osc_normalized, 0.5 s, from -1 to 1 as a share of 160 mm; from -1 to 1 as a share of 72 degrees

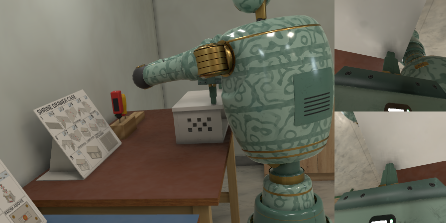R 567 -158 981, 2 2 -100, 67 74 3, 0. L 310 75 979, 1 1 -100, -68 -74 -1, 0. Base. Camera -1016 1014 1297, 86 -47 -21, -49 -86 -11

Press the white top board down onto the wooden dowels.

[-0.016, -0.014, -0.104, 0.000, 0.000, 0.000, 1.00, -0.014, -0.003, -0.087, 0.000, 0.000, 0.000, 0.98, 0.000, 0.000, 0.000]
